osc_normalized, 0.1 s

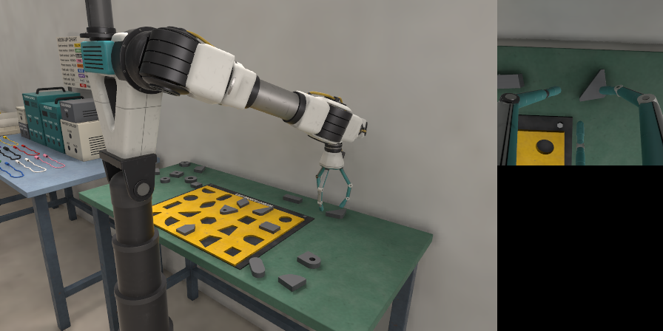R 662 -179 46, -1 1 -100, -37 -93 -1, 82, tips 0 -48 200, 41 24 199, -41 24 199. Base. Camera -358 -816 572, 66 68 -31, 72 -69 0

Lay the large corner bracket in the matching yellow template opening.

[0.022, -0.038, -0.014, -0.010, -0.005, -0.016, 0.05, 0.000, 0.000, 0.000, 0.000, 0.000, 0.000, 0.000, 0.000, 0.000, 0.000, 0.000, 0.000]
